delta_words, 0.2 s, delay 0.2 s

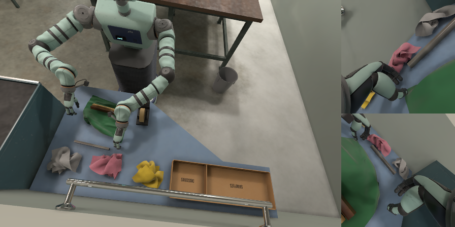R -430 806 385, -1 100 -7, -12 -7 -99, 31, tips 13 18 104, 18 61 105, 3 62 105. L -185 858 216, -3 97 -24, 11 24 96, 20, tips 13 -23 104, 18 -55 105, 3 -55 105. Base. Camera 875, 10 90 43, 99 -11 0

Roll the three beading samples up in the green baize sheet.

R right 43 down 13 near 47 tipnear 7 tipleft 1 close 6t500503500i500497500m500498500 L down 1 tipaway 0 open 1t500500501i500499500m500500500 B500500500
